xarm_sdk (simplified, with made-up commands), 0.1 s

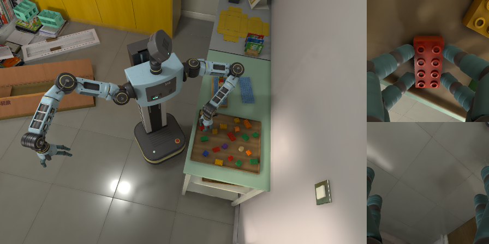R 215 -671 228, 0 0 -100, 0 100 0, 112, tips 19 -66 131, 19 66 131, -19 66 131, -19 -66 131. L 336 218 29, 1 0 -100, 100 -8 1, 29, tips 19 23 131, 19 -22 131, -19 -23 131, -19 23 131. Base. Camera 844 -307 1358, -40 27 -88, 47 88 5
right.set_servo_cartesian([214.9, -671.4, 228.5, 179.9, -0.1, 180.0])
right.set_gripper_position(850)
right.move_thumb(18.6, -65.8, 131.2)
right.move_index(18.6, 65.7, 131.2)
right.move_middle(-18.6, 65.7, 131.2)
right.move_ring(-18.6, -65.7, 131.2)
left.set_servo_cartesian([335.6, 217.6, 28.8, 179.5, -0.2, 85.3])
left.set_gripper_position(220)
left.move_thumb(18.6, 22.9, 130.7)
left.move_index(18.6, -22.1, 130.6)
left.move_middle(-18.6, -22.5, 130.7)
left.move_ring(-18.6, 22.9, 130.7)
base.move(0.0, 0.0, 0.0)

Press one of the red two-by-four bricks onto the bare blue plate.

right.set_servo_cartesian([215.6, -671.3, 228.4, 180.0, 0.0, 180.0])
left.set_servo_cartesian([335.6, 218.0, 26.3, 179.6, -0.2, 85.3])
left.set_gripper_position(85)
left.move_thumb(18.6, 6.9, 124.8)
left.move_index(18.6, 3.9, 119.6)
left.move_middle(-18.6, 3.5, 119.6)
left.move_ring(-18.6, -4.1, 119.7)
base.move(-0.2, 0.1, 0.0)
